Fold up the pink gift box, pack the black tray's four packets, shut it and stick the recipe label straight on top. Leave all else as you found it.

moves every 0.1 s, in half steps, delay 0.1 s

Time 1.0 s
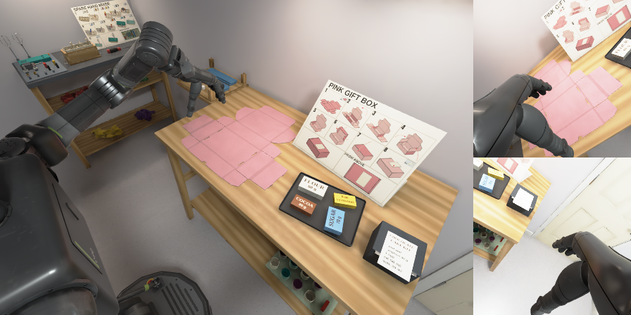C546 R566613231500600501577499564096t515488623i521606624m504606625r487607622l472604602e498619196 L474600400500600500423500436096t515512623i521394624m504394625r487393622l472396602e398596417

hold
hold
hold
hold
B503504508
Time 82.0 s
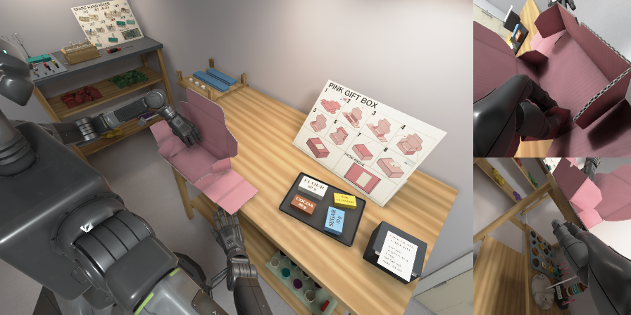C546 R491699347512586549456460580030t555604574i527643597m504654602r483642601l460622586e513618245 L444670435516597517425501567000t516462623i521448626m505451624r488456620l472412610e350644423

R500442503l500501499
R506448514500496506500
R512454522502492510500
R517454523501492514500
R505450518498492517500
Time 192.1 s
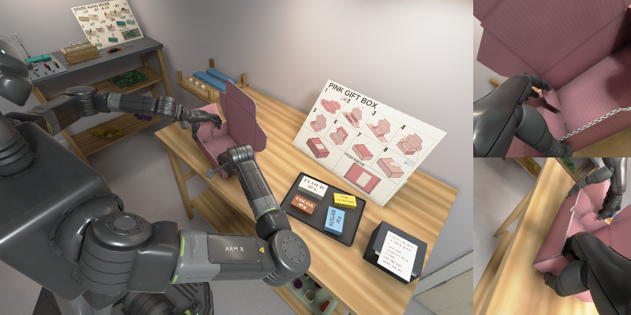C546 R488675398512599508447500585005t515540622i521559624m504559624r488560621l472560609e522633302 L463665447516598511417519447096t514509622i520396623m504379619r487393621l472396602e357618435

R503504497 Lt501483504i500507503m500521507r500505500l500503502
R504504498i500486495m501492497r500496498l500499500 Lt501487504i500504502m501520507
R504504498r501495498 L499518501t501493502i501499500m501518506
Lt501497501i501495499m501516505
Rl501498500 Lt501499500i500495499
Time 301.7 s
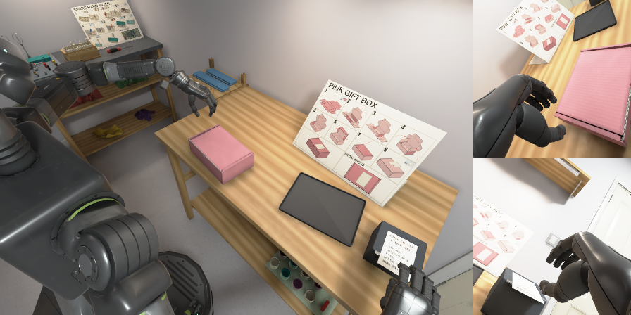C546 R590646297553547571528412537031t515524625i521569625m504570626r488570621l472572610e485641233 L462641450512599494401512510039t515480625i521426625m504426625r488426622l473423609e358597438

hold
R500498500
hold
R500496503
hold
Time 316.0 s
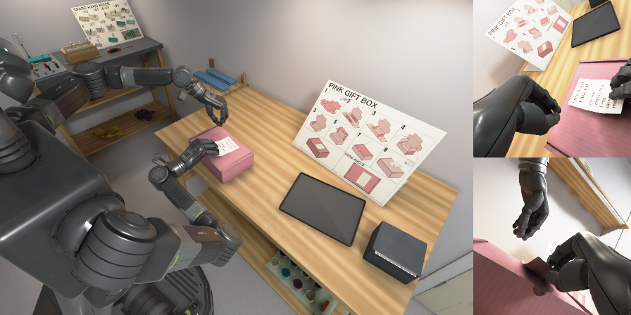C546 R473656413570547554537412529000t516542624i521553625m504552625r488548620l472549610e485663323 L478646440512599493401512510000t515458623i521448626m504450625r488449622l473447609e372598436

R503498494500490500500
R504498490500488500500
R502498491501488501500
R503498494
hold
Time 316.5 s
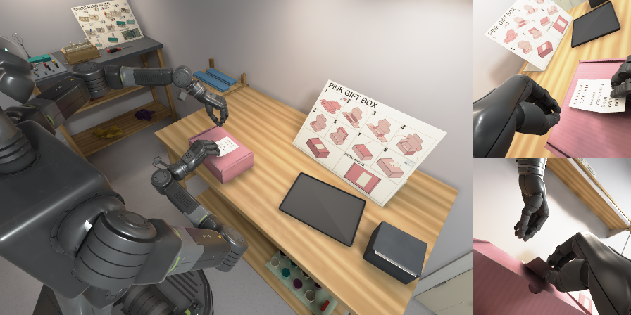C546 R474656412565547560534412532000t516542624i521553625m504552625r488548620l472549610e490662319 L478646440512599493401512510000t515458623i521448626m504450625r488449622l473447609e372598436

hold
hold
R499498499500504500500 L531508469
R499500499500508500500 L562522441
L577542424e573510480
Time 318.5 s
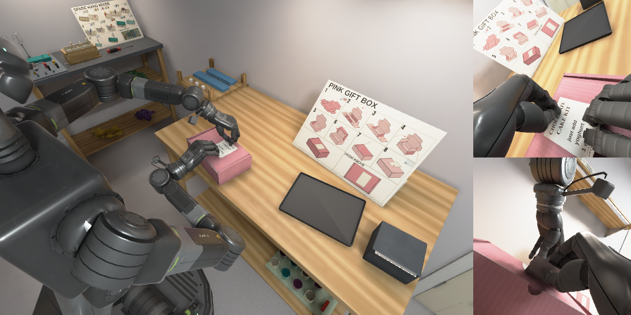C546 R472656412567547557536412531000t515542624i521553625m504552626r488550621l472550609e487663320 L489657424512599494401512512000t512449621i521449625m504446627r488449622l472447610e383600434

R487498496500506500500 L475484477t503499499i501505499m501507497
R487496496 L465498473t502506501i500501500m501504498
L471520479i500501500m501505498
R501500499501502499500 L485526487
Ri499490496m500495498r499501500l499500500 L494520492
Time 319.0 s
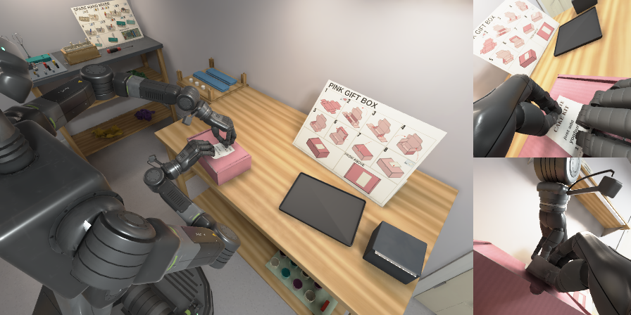C546 R469655411569547555537412530000t515542624i522554625m504552626r489547620l473549609e484664322 L485658420513599494402514513000t512455622i523449626m502441628r488449622l472447610e379599435

hold
hold
hold
R507500501 L497502497499502504500t502499500i499501500
L500490503499504504500
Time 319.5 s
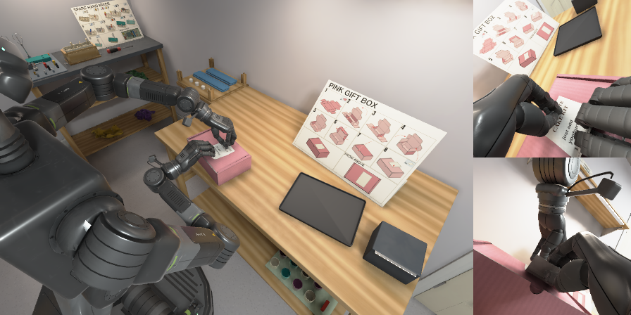C546 R470656411569547555537412530000t515542624i522554625m503552626r488548620l472549609e484664322 L485658420513599494402514513000t512456622i523450626m502442628r488449622l472447610e379600435

L502468513
L498452520
L496460516
hold
Rt502512496i499493497m501492496
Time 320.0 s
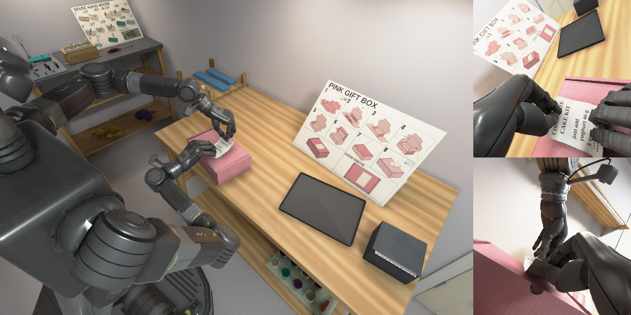C546 R470656411569547555536412529000t515542624i522552625m503554627r487548620l472549609e484663322 L485651423511599493402512515000t512456622i522449626m503448626r488449622l472447610e379598435

hold
hold
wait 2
L500496497
hold
hold
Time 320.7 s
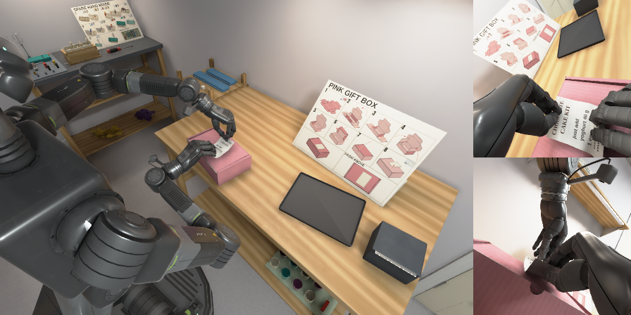C546 R470656411569547555536412530000t515542624i521553625m503554627r487548620l472549609e484663322 L485651423511599493402512515000t512456622i522449626m503448626r488449622l472447610e379598435

hold
hold
L503498500
L506498503
Rm501491495r500500501 L510498504
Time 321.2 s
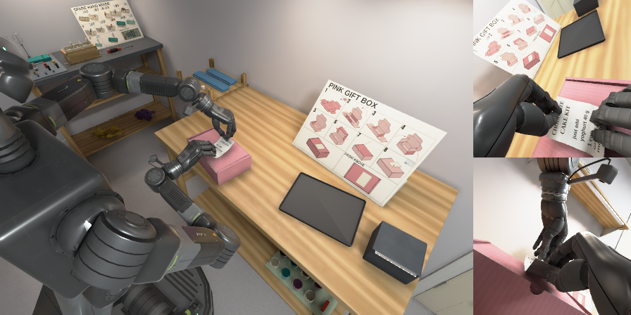C546 R470656411569547555536412529000t515542624i521552624m503554627r487548620l472549609e484663322 L486651424511599493402512515000t513456622i522449626m503448626r488449622l472447610e380598435

L510498504
L510496504m501502499
L510496504
Rt503512495r501499499 L510496504
L510496504
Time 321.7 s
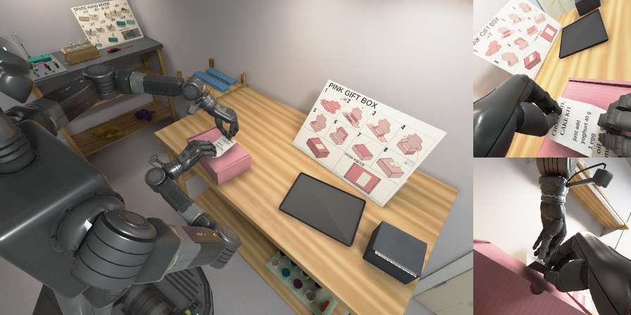C546 R471656411569547555536412529000t515542624i521552624m503553626r488548621l472549609e484663322 L489651425511599493402512515000t513456622i522450626m504449626r488449622l472447610e383598434

L510494507e511496497
L510494507t501499500e511496497
Le507498498
L504496501
hold
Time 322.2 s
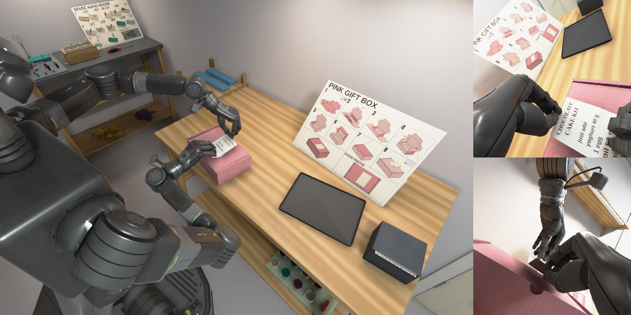C546 R471656411569547555536412529000t516541624i521553625m503551625r488548620l472549609e484664322 L490650426511599493402512515000t513456622i522450626m504448626r488449622l472447610e384598433

hold
hold
R500500500500502500500 L484502485
R500500503500504500500 L470508473
L473516476
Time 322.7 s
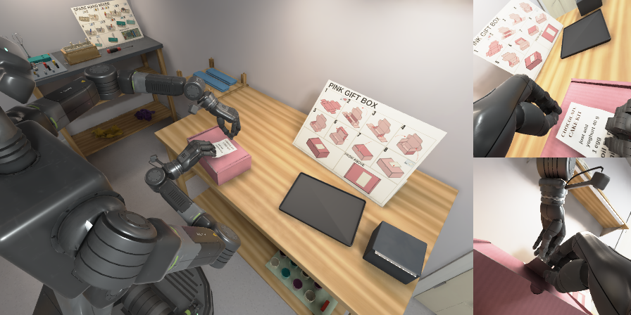C546 R471656412570547554537412529000t516541624i521553625m503551625r488548620l472549609e484664322 L488651424511599493402512515000t513456622i522450626m504448626r488449622l472447610e382598434

L485526487
L497530494
L500530497
L501524499e504508498
L500520497
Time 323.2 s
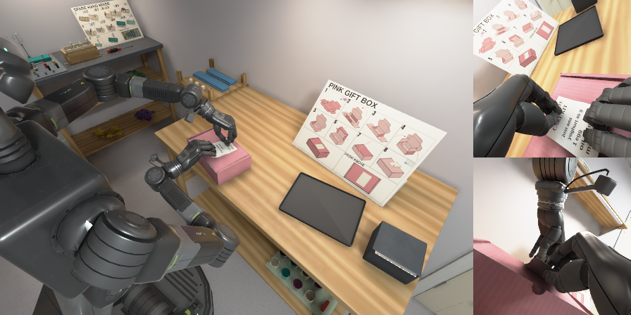C546 R471656412570547554537412529000t516541624i521552624m503551625r488548620l472549609e483664323 L487658423512599493402513515000t513456622i522450626m504449625r488449622l472447610e381601434

L497512497
Rt501513496m501494497r499501500 Lt501500499
hold
Lm499500500
hold
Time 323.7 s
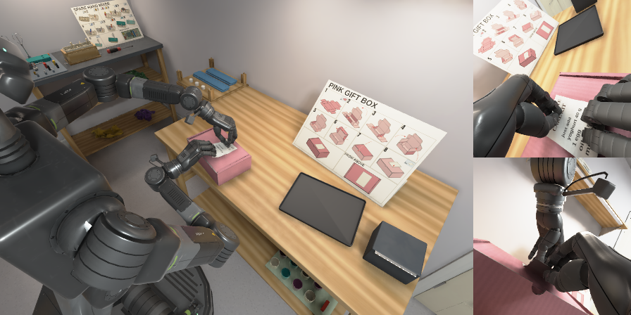C546 R471656412570547554537412529000t516541624i521552624m504552626r487549620l472549609e483664323 L487658422512599493402513515000t513457622i522450626m504449624r488449622l472447610e381601434

L496502499
L497486500
L493476496t502499500
L484470488
L475478480m501502500
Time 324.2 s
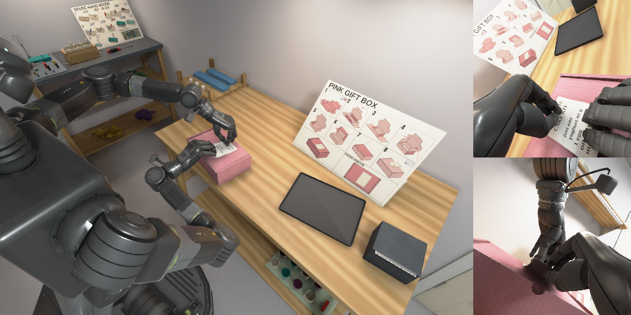C546 R471656412570547554537412529000t515541624i521552624m504552626r487549620l472549609e483664323 L485655422511599493402512515000t513457621i522450626m503448625r488449622l472447610e380599435

L469490477
L475500480
hold
L497498494
hold
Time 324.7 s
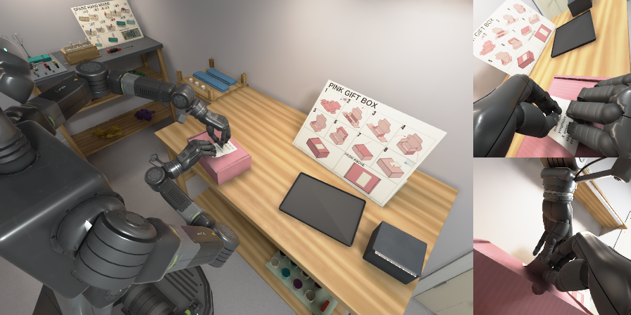C546 R471656412570547554537412529000t515541624i521552624m504552626r487549620l472549609e483664323 L481654418512599493402512515000t513457622i522450626m504449626r488449622l472447610e375597436

L500498497
Rt501510496i499495498m500495497
R500496497t500503499i500498499m500498499 L499506499
R500492497t500499500i500501500m500501500 L499512499
R500490497t500499500i500501500r500502500l500502500 L499516499
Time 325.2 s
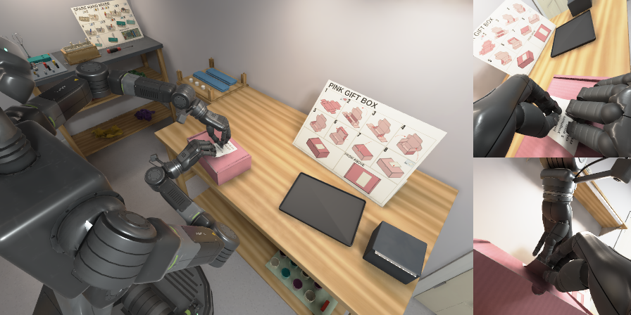C546 R471656412570547554537412529000t516541624i521553625m504553626r487549620l472549609e484664323 L481656418511599493402512515000t513457622i522450626m504449626r488449622l472447610e375598436

R500490497t500498500i500502500m500502500r500503500l500503500 L500516497e504504498
Rt500498500i500503500m500503500r500503500l500503500 L500516497e504504498
R499494499t500494500i500506500m500507500r500508500l500507500 L500514497e503506500
R500496500t500493500i500507501m500508500r500509501l500510500 L498512496t502494498i500503499m500503498e503508500
R500494500t500494499i500504501r500509501 L497510497t504481492i499510495m500506497e503506500
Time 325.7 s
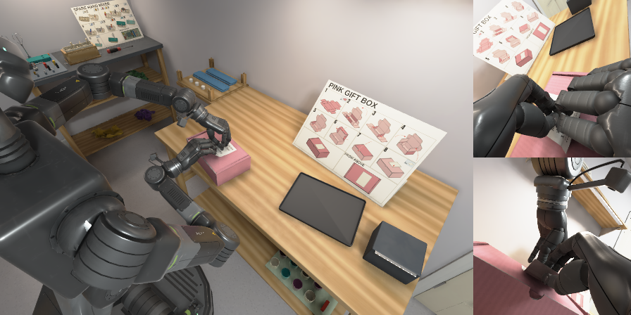C546 R471655412570547554537412529012t515533625i521559625m504560626r487557620l472557609e484664323 L481658418512599493402513515000t513457621i522450626m504450625r488449622l472447610e376599436

Rt500496499i500502501r500505501l500507500 Lt505470485i498517492m501509496e500504500
Lt505472485i497516492m501509496
Lt506474486i498516492
Rt500501500
Rt500502500 Lt507474486
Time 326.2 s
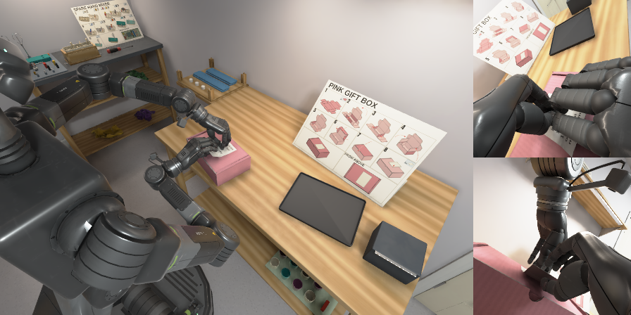C546 R471654412570547554537412529019t515528624i521561626m504562626r487562621l472564609e484664323 L481658418512599493402513515000t512452621i519450625m504449625r488449622l472447610e376599436

Rt499503500 Lt507474486i500518491
Rt499503500 Lt507474486
R498498496t499503500 Lt506478488i500515493m501508496
R495496493t500503500 Lt504486493i500510496m501506498
R494496489t500503499 L499510499t503494496i502505498m500503499
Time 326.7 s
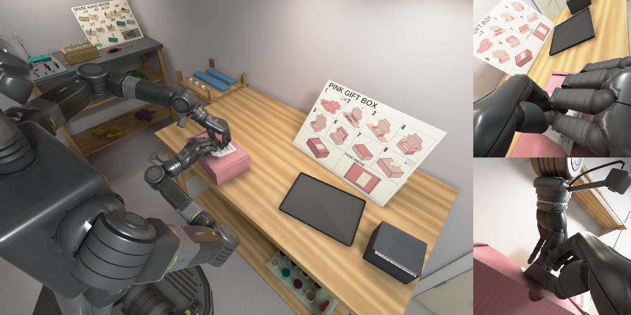C546 R470654412570547554537412529017t515530625i521561626m504562626r487562621l472564609e484664323 L481658418512599493402513515000t512451621i520450625m503449625r488449622l472447610e376599436

R492496488 Lt502503500i503501500m500501500
R501498501t499504499 L500498497500500500500t500505501i500499501m500500501
Li500498501m500499501
Rt500501500 Lt500503500
Rt500499501
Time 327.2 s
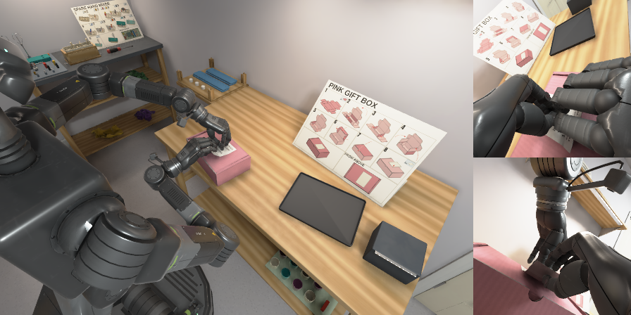C546 R471654412570547554537412529013t515534624i521561626m504562626r487562621l472564609e483664323 L481658418512599493402513515000t513454621i523449626m503449626r488449622l472447610e376599436

hold
Rt500499500
R500498497 L499488499503500503500
L497470500510500507500
L486462503512500508500
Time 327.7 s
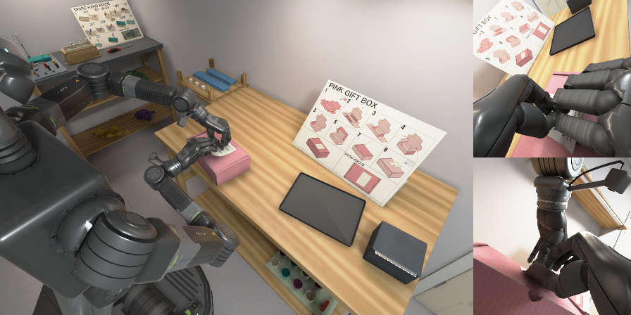C546 R471654412570547554537412529015t514532624i521561626m504562626r487562621l472564609e483664323 L481656419510599496402511515000t513456621i523449626m503449626r488449622l472447610e376597436

L462470509509500505500
L455492511t501500501m500501500
L472508507i499501500
L492518500
L501520499
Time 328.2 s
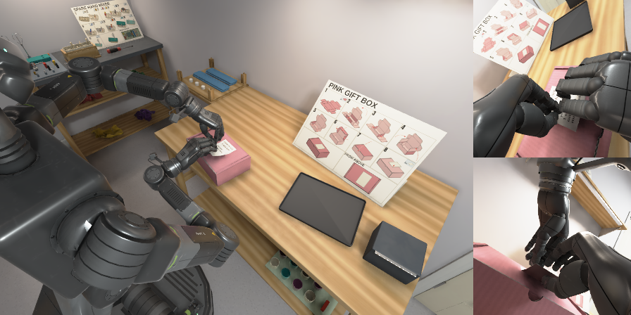C546 R470654412570547554537412529015t514532624i521561626m504562626r487562621l472564609e484664323 L474655421508600499401508515000t513456621i523449626m503449626r488449622l472447610e371595437

L503520497
L500518497e503504500
L500514497m501501499
hold
hold
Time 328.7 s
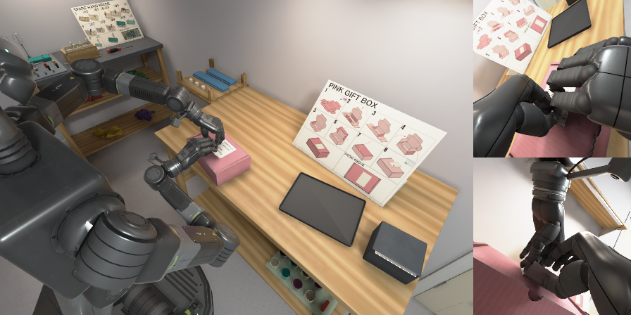C546 R470654412570547554537412529015t514532624i521561626m504562626r487562621l472564609e484664323 L474658421508600499401508515000t513456621i522449626m504449625r488449622l472447610e371596437

Lm500501500
L498502496
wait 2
R498498496
R495496493
R492496490
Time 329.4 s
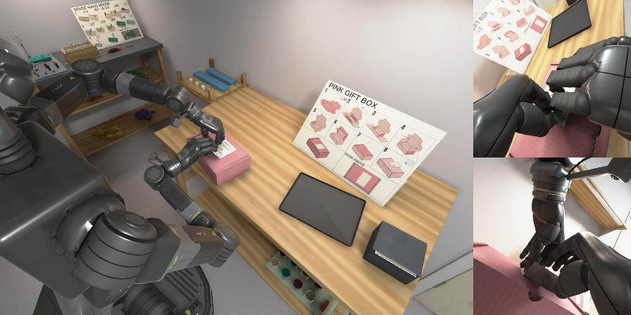C546 R470654412570547554537412529015t514532624i521561626m504562626r487562621l472564609e483664323 L474658421508600500401508515000t513456622i522449626m504449625r488449622l472447610e371596437

R491496489
R490498488
R490498488
R491498489
R491496489e490508491
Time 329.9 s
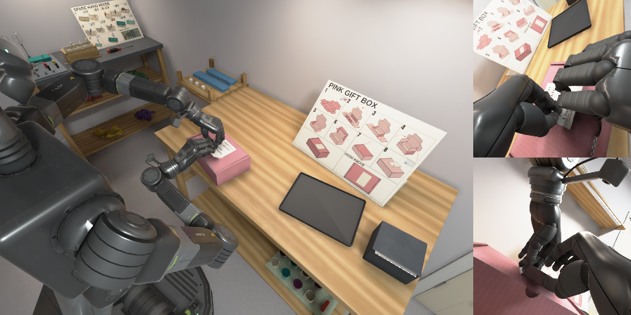C546 R468654409570547554537412529015t514532624i521561626m504562626r487562621l472564609e482665322 L474658421508600500401508515000t513456622i522449626m504449625r488449622l472447610e371596437

Li500502499
R497498494
R500498497
hold
hold
